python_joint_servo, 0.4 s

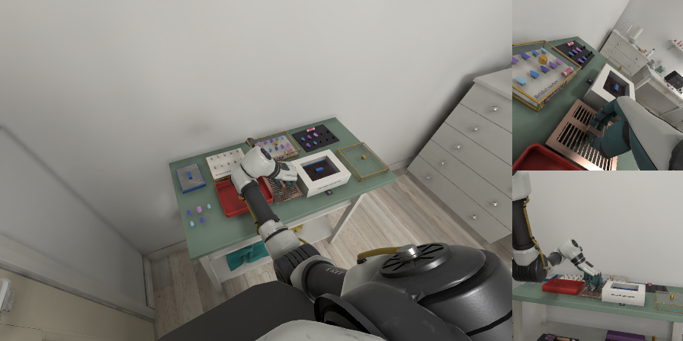R joints 20 1 75 -39 -93 92, 472 -356 25, 6 -5 -100, -7 -100 5, 11, tips 15 33 124, 24 59 126, 6 59 126, -10 43 56, -22 42 51. Torso joints 393. Base. Camera 67 -39 691, 57 -30 -77, -45 -89 0
arm.servo_j([0.345, 0.025, 1.317, -0.674, -1.615, 1.607])
arm.gripper.move(0.011)
arm.move_thumb(0.015, 0.033, 0.124)
arm.move_index(0.024, 0.059, 0.126)
arm.move_middle(0.006, 0.059, 0.126)
arm.move_ring(-0.010, 0.043, 0.056)
arm.move_little(-0.022, 0.042, 0.051)
torso.move(0.393)
base.move(0.000, 0.000, 0.000)

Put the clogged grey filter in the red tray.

arm.servo_j([0.376, 0.028, 1.447, -0.683, -1.739, 1.505])
arm.gripper.move(0.047)
arm.move_thumb(0.015, 0.016, 0.124)
arm.move_index(0.024, 0.078, 0.126)
arm.move_middle(0.006, 0.077, 0.125)
arm.move_ring(-0.009, 0.039, 0.062)
arm.move_little(-0.022, 0.041, 0.055)
